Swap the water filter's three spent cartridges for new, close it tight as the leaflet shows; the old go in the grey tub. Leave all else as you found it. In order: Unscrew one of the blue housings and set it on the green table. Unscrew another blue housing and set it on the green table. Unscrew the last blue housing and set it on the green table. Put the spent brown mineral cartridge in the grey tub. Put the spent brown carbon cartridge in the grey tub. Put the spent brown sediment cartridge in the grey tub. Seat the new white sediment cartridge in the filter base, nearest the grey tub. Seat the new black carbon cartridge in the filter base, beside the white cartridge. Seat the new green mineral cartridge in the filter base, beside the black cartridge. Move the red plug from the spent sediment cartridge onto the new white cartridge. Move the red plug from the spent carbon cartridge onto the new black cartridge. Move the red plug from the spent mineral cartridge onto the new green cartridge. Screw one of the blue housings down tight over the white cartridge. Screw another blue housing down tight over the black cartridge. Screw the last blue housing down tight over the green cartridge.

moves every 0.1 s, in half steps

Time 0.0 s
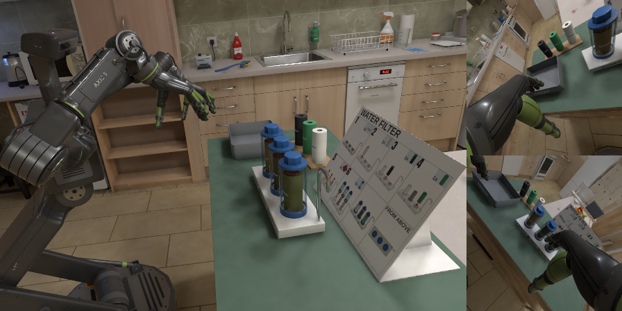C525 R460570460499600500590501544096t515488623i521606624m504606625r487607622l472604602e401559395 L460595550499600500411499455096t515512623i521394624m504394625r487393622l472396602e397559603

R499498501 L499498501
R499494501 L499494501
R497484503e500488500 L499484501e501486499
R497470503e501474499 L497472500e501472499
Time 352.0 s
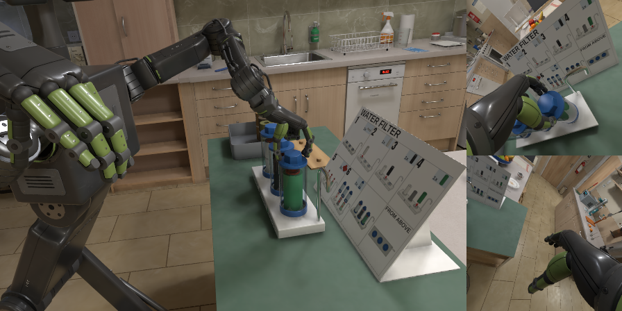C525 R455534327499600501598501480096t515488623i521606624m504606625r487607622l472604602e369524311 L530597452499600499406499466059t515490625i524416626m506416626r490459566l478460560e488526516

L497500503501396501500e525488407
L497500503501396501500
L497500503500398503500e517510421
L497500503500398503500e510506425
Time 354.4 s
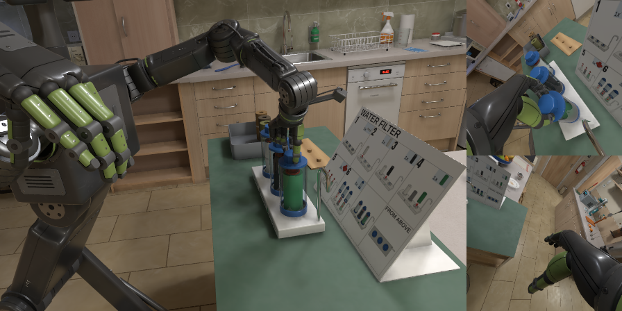C525 R455534327499600501598501480096t515488623i521606624m504606625r487607622l472604602e369524311 L530597452499600499503499400040t515482624i524426626m506427626r490459564l479460558e493525488

L499498501500600497500t501482497i499511498m500510497r500500497
L499498501499600499500l501500498e485470558
L499498501500600500500r500500497l500500498
L500498500500602500500r500500497l500500498
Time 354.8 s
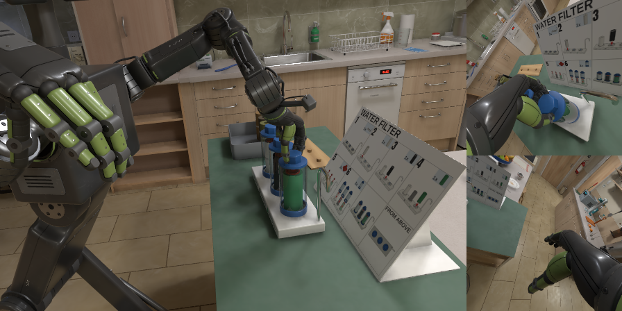C525 R455534327499600501598501480096t515488623i521606624m504606625r487607622l472604602e369524311 L530597452499600500433499426040t515482625i524427626m506427625r490460561l479460556e490519501

L499498499500602500500e476492581
L497498500499602499500r500499497l500499498
L497498500499602499500
L496498499499600499500e469516582
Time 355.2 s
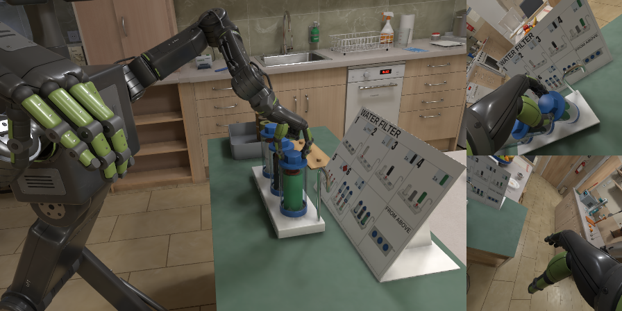C525 R455534327499600501598501481096t515488623i521606624m504606625r487607622l472604602e370525311 L530597452499600500400499494040t515482625i524427626m506427626r490459558l478459553e484520520

L494498500499592499500r500499498l500499498
L494496500499584499500
L494496500500578500500
L494496500500570500500m500511497r499498499
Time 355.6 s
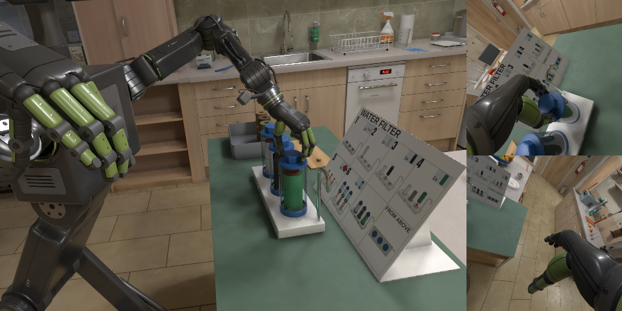C525 R455534327499600501598501480096t515488623i521606624m504606625r487607622l472604602e369525311 L530597452500600501417499556040t514481625i524426626m506427626r490458556l478459551e479524532

L497496500499564499500
L496496501497562500500
L496496501499564501500
L496496501500564500500
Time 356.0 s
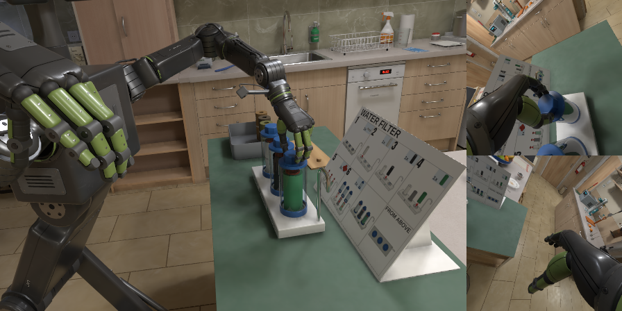C525 R455534327499600501598501480096t515488623i521606624m504606625r487607622l472604602e369525311 L530597452501600501454499589040t514481625i524426626m506427626r490457555l478458551e479531535

L496496501500568500500t503483496
L497496503500580500500
L496496504500590503500e535538456
L496496504501596501500
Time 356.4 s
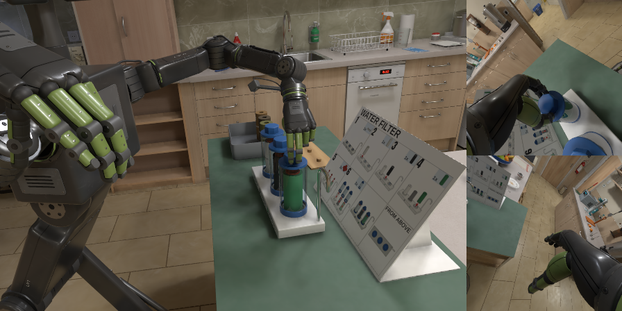C525 R455534327499600501598501480096t515488623i521606624m504606625r487607622l472604602e369525311 L530597452501600501502499600040t515481624i524426626m506427626r490457555l478458551e484540530

L496496504500600500500e542516421
L496496504500602500500
L496496504503604500500
L497498506503602500500e529506397
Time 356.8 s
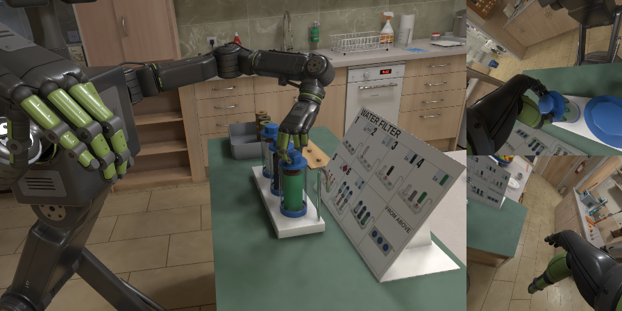C525 R455534327499600501598501480096t515488623i521606624m504606625r487607622l472604602e369525311 L530597452501600500577499564040t515481624i524426626m506427626r490457555l478458551e493544511

L496498507501598499500
L499498507501580499500
L499498507503558500500e504496445
L499496507503532500500
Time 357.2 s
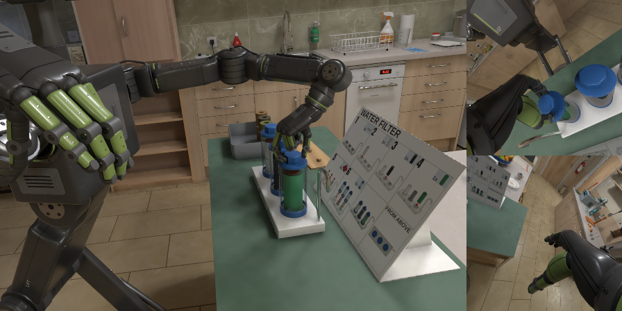C525 R455534327499600501598501481096t515488623i521606624m504606625r487607622l472604602e369524311 L530597452500600499600500509040t515482624i524427626m506427626r490457555l478458551e496544495

L499496507
hold
hold
L499498504t503487498i499508498m500508497
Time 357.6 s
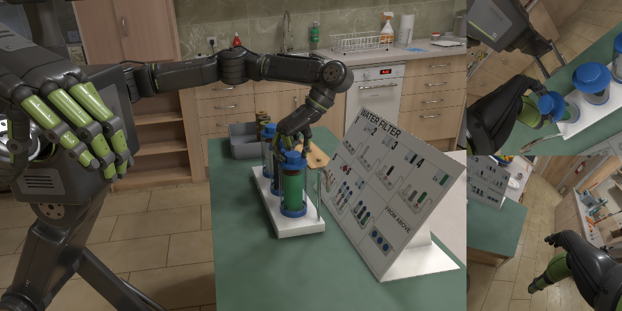C525 R455534327499600501598501480096t515488623i521606624m504606625r487607622l472604602e369524311 L530597452500600500600500504040t514482624i524427626m506427626r490457555l478458551e496544494

L499498501t501495499i500503499m500503499
Lt500501500i500499500m500499500
L499498504499492499500t500503500i500497500m500497500
L499498504499474499500t500505500i500495500m500495500
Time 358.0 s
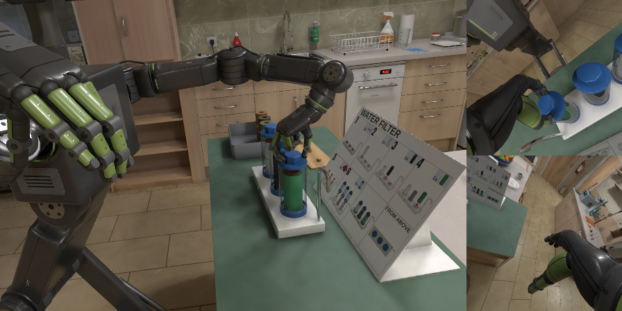C525 R455534327499600501598501481096t515488623i521606624m504606625r487607622l472604602e369524311 L530597452500600500600500506044t514484624i524425626m506426626r490457555l478458551e496544494

L497498503500452500500t501509500i500489500m500488500r500502504l501502502
L497498503500426500500t501505500i500492500m500491500l501502505e490496564
L497496503500408500500m500495499r500502507l500501504
L499496504499400501500r500500504l500501503
